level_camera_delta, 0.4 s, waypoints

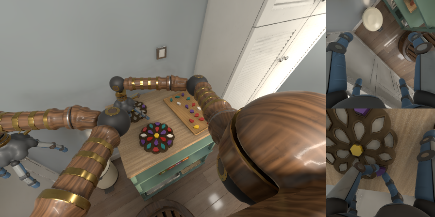R -241 676 557, 0 100 0, -9 0 -100, 18, tips 0 -19 179, 139 0 164, 0 19 179, -138 0 163. L -579 590 225, 0 100 0, 85 0 53, 195, tips 0 110 179, 110 0 179, 0 -110 179, -110 0 179. Base. Head -32 46. Camera 709, 0 72 69, 100 0 0

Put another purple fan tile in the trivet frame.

R500504501500500500485t500502499i504500497m500497499r500500500 L500500500500500500500 B500500500 E498500
